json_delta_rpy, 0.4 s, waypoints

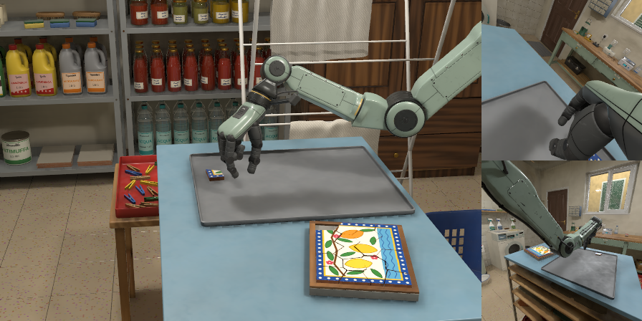R 684 313 74, -10 6 -99, 56 83 -1, 15, tips 19 32 148, 20 80 150, 8 52 89, -14 48 80. Base. Camera 53 1732 758, 38 -84 -39, -91 -41 1

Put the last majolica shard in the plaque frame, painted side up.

{"arm": {"position": {"x": 104.7, "y": -60.5, "z": -10.6}, "rotation": {"roll": -0.4, "pitch": -1.3, "yaw": -15.5}, "thumb": {"thumb_x": 0.0, "thumb_y": 0.0, "thumb_z": 0.2}, "index": {"index_x": -0.8, "index_y": 0.3, "index_z": -0.1}, "middle": {"middle_x": -0.1, "middle_y": 0.1, "middle_z": 0.5}, "ring": {"ring_x": 0.0, "ring_y": 0.5, "ring_z": -0.5}}}
